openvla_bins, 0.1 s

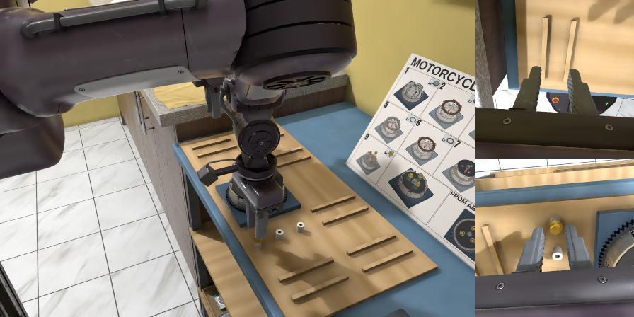R 36 129 748, 3 83 56, -41 -50 77, 24. L -62 -124 1025, 4 84 55, 40 49 -77, 30. Base. Camera 580, -4 -83 -55

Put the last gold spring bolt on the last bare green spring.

128 129 129 128 128 128 55 128 128 128 128 128 128 69 128 128 128
